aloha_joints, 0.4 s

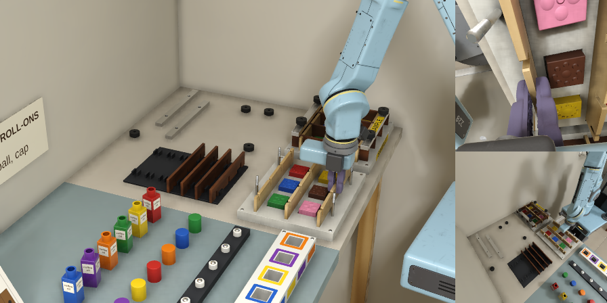R joints -5 25 19 140 -35 22 -53, 365 112 50, 0 -2 -100, 99 13 0, 5. Torso joints 455. Camera -123 1366 855, 45 -75 -48, -86 -52 1
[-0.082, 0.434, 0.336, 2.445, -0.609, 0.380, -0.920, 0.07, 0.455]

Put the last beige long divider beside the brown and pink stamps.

[-0.060, 0.449, 0.347, 2.447, -0.599, 0.358, -0.930, 0.00, 0.455]
